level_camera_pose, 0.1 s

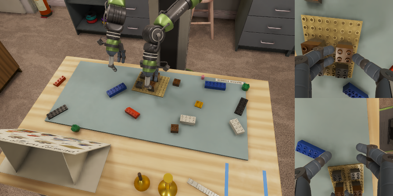R -190 721 756, 0 100 0, 36 0 93, 46, tips 0 -32 145, 12 31 147, -12 32 147. L -30 755 659, 1 100 3, -32 3 -95, 33, tips 0 24 143, 12 -26 146, -12 -26 146. Base. Camera 816, -5 80 60, 100 6 0
R452680439500600500536500593046t500500500i500500500m500500500 L493689415501600503468503405033t500500500i500500500m500500500 B500500500

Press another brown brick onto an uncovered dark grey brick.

R456680438t500501500 L494682411501600503469503405034t500502500i500498500m500498500
